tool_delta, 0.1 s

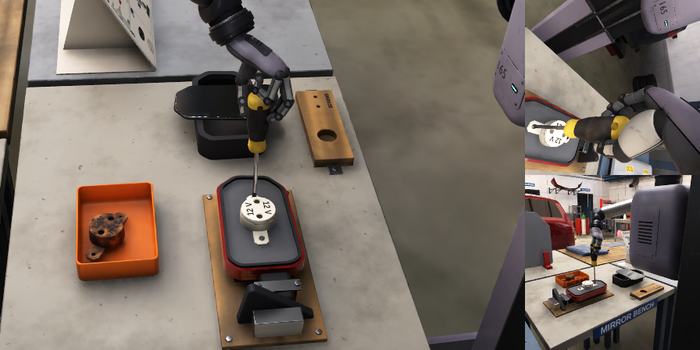R 40 742 964, -7 95 -30, 96 -2 -28, 25, tips 8 17 104, 20 53 104, 5 55 104, -8 36 47. Base. Camera 969, 4 67 74, 100 -6 0

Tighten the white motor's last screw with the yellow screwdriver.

R500500504507500523485t511530491i498487496m500487495r500500500
